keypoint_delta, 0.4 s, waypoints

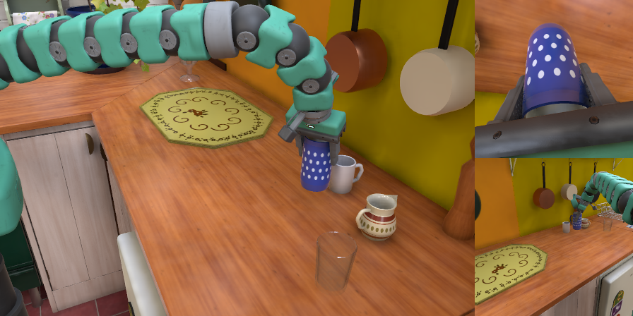R 178 401 757, 20 93 31, -84 0 54, 63. Camera 528, 0 48 88, 100 0 0

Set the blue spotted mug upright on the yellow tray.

R431498629491499507508499497
